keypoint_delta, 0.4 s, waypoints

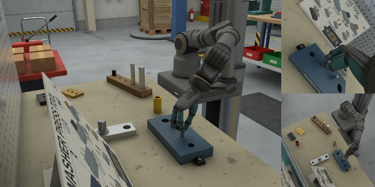R 108 383 663, -8 100 -4, -86 -9 -51, 1, tips 12 32 104, 20 45 104, 5 47 105. Base. Camera 442, -1 38 92, 100 3 0

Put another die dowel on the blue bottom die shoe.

R498512499500499500508501504t500508497i499497499m500495498 B500500500
